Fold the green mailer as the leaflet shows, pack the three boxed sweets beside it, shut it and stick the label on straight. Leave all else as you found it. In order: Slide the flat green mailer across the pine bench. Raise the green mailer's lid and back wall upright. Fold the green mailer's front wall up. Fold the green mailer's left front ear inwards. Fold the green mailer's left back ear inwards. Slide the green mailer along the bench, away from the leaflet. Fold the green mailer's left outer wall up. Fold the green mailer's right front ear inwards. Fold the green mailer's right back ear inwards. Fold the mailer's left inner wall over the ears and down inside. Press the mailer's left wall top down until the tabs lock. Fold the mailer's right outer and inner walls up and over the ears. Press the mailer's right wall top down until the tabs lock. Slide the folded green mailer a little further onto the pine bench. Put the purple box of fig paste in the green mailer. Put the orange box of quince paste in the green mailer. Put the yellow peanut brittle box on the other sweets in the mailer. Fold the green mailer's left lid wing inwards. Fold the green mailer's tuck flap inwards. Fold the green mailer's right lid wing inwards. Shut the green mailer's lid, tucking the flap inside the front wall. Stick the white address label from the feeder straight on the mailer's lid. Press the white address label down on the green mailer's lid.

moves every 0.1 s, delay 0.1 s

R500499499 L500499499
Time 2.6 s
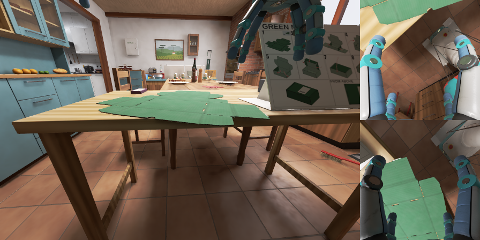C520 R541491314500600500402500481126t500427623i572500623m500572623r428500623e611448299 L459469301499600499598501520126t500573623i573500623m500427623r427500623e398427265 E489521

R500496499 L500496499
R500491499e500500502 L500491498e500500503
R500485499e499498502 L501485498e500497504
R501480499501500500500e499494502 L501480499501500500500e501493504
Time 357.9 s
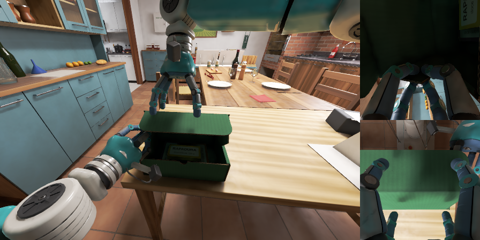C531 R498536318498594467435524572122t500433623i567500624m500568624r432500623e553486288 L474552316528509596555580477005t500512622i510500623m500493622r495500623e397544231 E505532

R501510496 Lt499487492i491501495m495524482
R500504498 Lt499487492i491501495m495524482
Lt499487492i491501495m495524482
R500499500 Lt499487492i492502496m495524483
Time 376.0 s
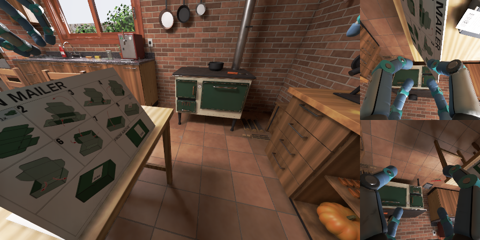C531 R584499305483588544421462547094t500447623i554500624m500554623r447500623e644454231 L430499317523588541415538465036t500525624i525500623m500475623r475500623e360448250 E505532

hold
hold
B500500500 E505498
E525494
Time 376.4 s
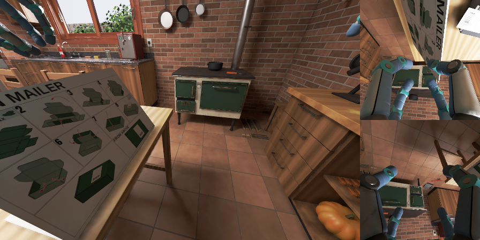C531 R584499305483588544421461547094t500447623i554500624m500554623r447500623e644454231 L430499317523588541415538465036t500525624i525500623m500475623r475500623e360448250 E505532

E556488
E589482
E613477
E621475
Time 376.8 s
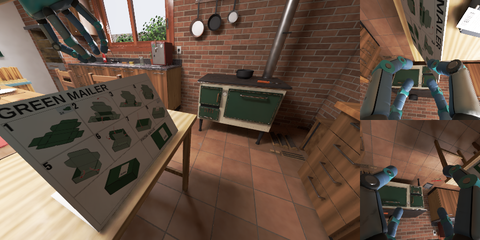C527 R605500274498588547440461570094t500447623i554500624m500554623r447500623e637456185 L462501334535588532408538494036t500525624i525500623m500475623r475500623e375449294 E524528

E612477
E587482
E553489
hold
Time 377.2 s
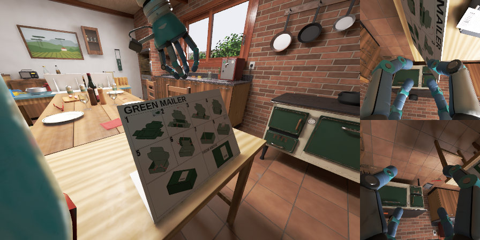C523 R615502230516588544471462588094t500447623i554500624m500554623r447500623e611457135 L506503340544588516413538530036t500525624i525500623m500475623r475500623e410451336 E547523

hold
hold
hold
hold
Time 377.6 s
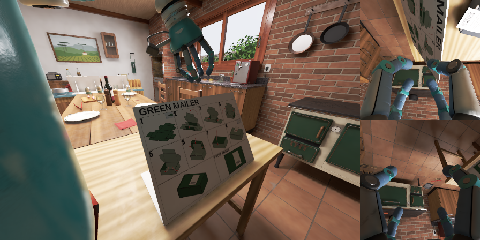C522 R615503224519588543476462589094t500447623i554500624m500554623r447500623e606458129 L512503340545588513414538535036t500525624i525500623m500475623r475500623e416452341 E550523

hold
L497504506506504501500t500495500i495500500m500505500r505500500
L495508513511509501500t500495498i494500498m500506498r506500498
L495510515513511501500t500496500i497500500m500503500r504500500
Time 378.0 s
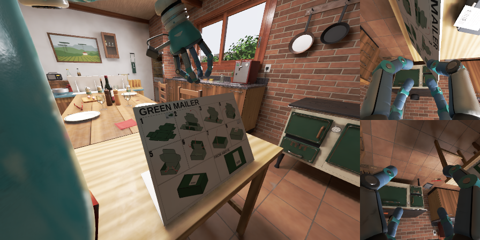C522 R615503224519588543476462589094t500447623i554500624m500554623r447500623e605458129 L512504342545588517416535541032t500522624i523500623m500477623r477500623e416452341 E550523

L494511516514511502500t500496498i495500498m500506498r506500498
L493511516514510502500t500492497i489500495m500512495r512500495
L493512516513510502500t500498499i498500499m500502499r503500499
L492512517514510502500t500496499i495500498m500505498r505500498
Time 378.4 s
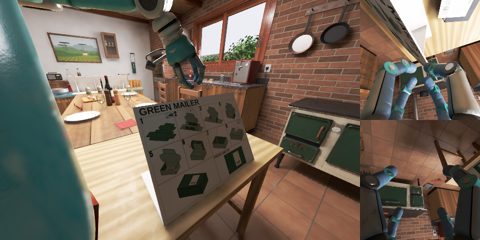C522 R615503224519588543476462589094t500447623i554500624m500554623r447500623e605458129 L509510349546585527423522560016t500515621i515500620m500486620r486500620e413453340 E550523

L490513518514510502500t500505502i506500503m500494503r494500503
L489514518514510502500t500504502i505500503r494500503
L488514518514510502500
L486515517514509502500m500497501r497500501
